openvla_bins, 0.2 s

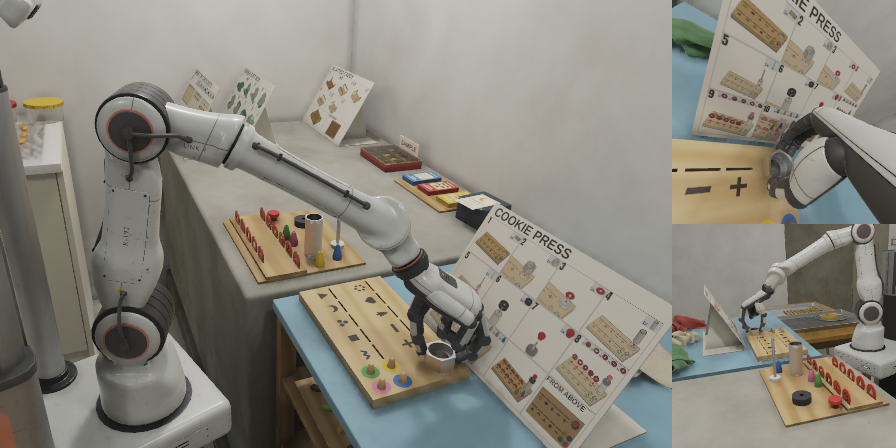R 199 236 1015, -6 90 43, 99 9 -5, 48, tips 23 32 176, 34 101 178, 9 101 177, -15 60 79, -31 59 72. Base. Camera 1520, 6 -90 -44

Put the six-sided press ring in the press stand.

128 130 130 128 128 128 62 128 128 128 128 128 128 128 128 128 128 128 128 128 128 128 128 128 128
